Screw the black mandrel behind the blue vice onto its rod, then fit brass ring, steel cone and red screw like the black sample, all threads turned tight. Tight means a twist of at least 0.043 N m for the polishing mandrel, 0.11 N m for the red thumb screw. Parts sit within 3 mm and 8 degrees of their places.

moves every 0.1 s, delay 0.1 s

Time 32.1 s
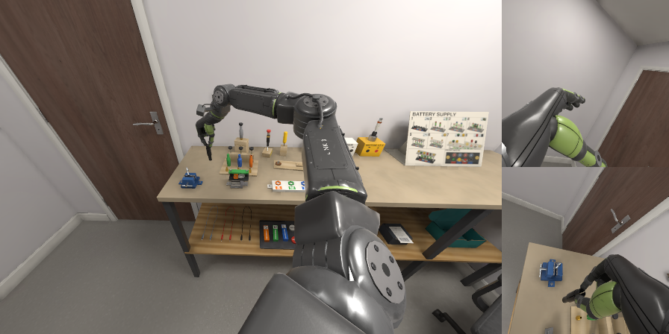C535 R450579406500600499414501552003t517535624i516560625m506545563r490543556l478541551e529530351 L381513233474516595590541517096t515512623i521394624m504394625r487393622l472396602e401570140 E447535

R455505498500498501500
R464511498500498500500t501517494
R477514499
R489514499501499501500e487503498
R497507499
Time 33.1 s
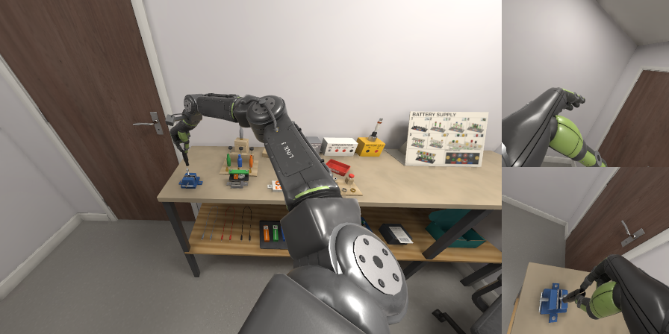C535 R429586406500600500412500548003t516535624i516560625m506545563r490543556l478541551e511533349 L381513233474516595590541517096t515512623i521394624m504394625r487393622l472396602e402571140 E447535

hold
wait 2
R501501503e493499498
R501503506e489499497
R500501504e492500498
hold
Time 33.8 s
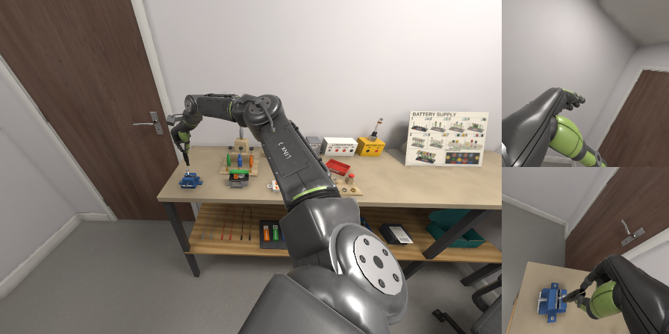C535 R429586408500600500412500548003t516535624i516560625m506545563r490543556l478541551e508532348 L381513233474516595590541517096t515512623i521394624m504394625r487393622l472396602e402570140 E447535

R501499499
hold
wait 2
R502499499
R503499499
hold
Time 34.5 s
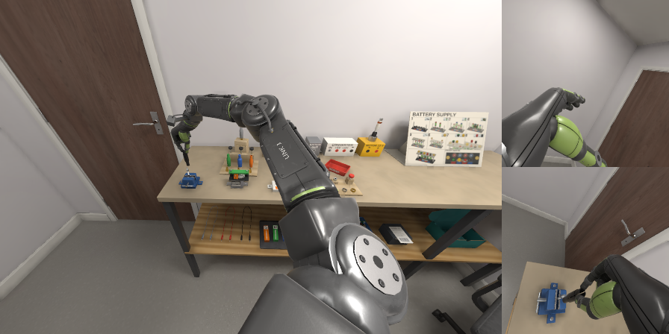C535 R429587408500600500412500548003t516535624i516560625m506545563r490543556l478541551e509532348 L381513233474516595590541517096t515512623i521394624m504394625r487393622l472396602e402571140 E447535

hold
hold
R500500499
R499501500e493499498
R497502502e488499496
R497501502e488500497
